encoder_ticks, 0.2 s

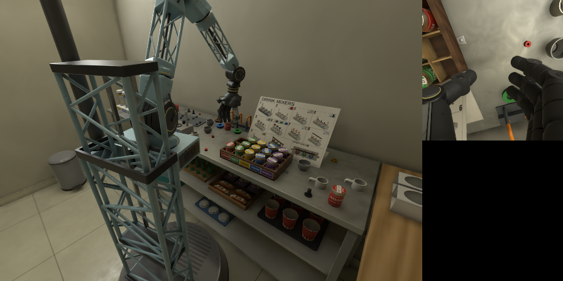R joints -10 23 -28 124 24 41 -93, 554 -91 938, -4 10 -99, 53 84 6, 56, tips 0 -40 176, 30 39 178, 0 39 178, -30 38 178. Torso joints 478. Base. Camera -435 -510 1367, 78 43 -46, 47 -88 -3
1929,2315,1732,3460,2322,2518,994,56,0,-40,176,30,39,178,0,39,178,-30,38,178,478,0,0,2048

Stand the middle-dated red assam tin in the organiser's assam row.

1932,2359,1770,3378,2304,2566,961,56,0,-41,176,30,39,178,0,39,178,-30,38,179,478,0,0,2048
